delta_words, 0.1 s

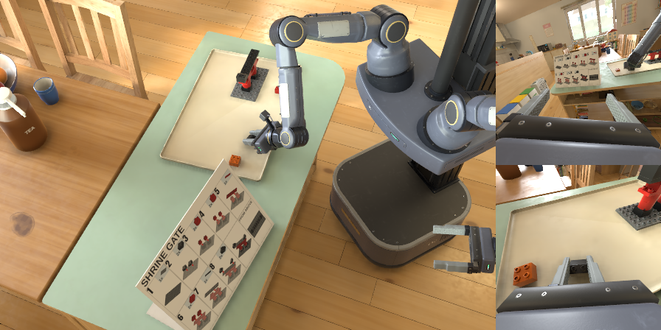R -96 1478 1092, -65 60 46, 58 0 82, 31. L 379 1235 560, -97 16 18, 23 33 92, 110. Base. Camera 2220, -6 83 55, 100 7 0

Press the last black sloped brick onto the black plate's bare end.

R up 18 tipaway 0 close 31 L right 0 tipaway 0 B500500500
